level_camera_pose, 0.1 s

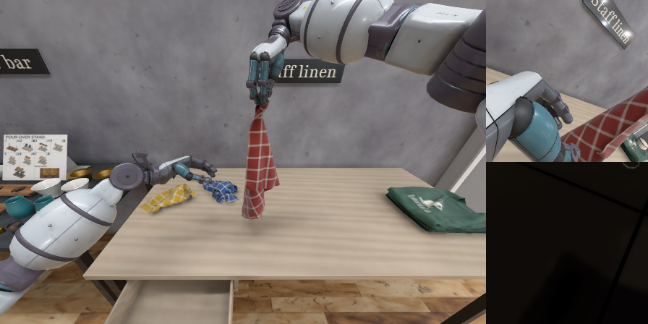R 57 63 503, -10 99 -11, -66 -15 -74, 0, tips 22 51 153, 30 64 155, 8 63 154. L -125 331 504, 93 34 -10, -10 -1 -99, 35, tips 21 -30 153, 30 -86 155, 6 -86 154. Base. Head 0 29. Camera 1474, 0 48 88, 100 0 0
R514516376490599489434485426000t500500500i500500500m500500500 L469583376593534490490499401035t500500500i500500500m500500500 B500500500 E500500

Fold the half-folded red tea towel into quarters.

Rt504539480i498473486m499487493 L475583375595530488488499401036t500501500i500501500
